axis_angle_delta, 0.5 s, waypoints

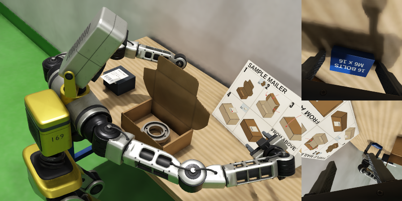R 550 -434 191, 40 81 -42, -81 10 -58, 64. L 541 46 18, -17 -18 -97, 75 -66 -1, 100. Base. Camera -354 -989 1125, 46 63 -63, 84 -54 8

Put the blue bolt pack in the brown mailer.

left position: 0.1 0.2 0.8; gripper: 6.4
base: 0.0 0.0 0.0
